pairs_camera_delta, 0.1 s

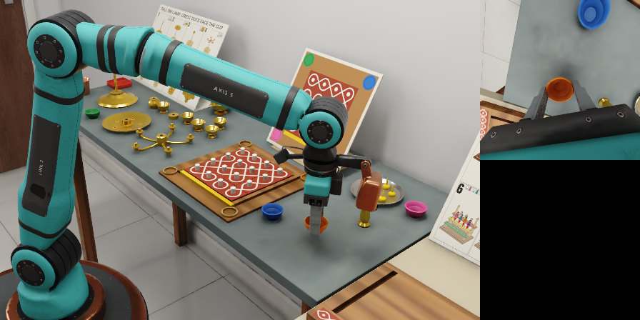R 159 127 1140, 0 89 46, 25 -45 86, 48. Camera 703, 0 -89 -46

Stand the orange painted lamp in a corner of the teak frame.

position x=-57 y=-29 z=+23 rotation rx=+0.1 ry=-0.1 rz=+0.1 grip=-6
